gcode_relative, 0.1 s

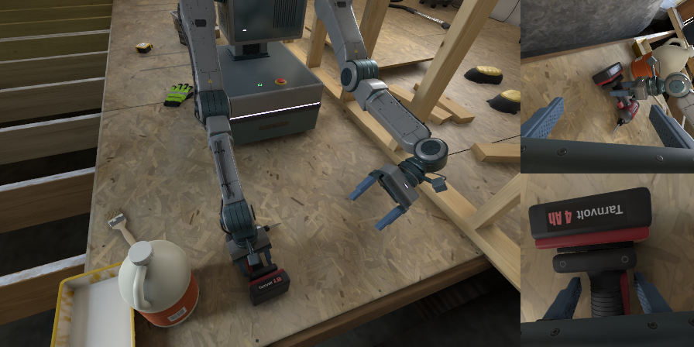R 794 -263 33, 27 15 -95, 7 -99 -14, 67. L 827 25 230, 19 -82 -54, -52 -55 65, 110. Camera 1085 -377 773, -63 25 -73, 33 94 3

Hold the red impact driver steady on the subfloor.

T1 G91 G1 X0.0 Y0.0 Z0.0 A0.0 B0.0 C0.0 S68.6
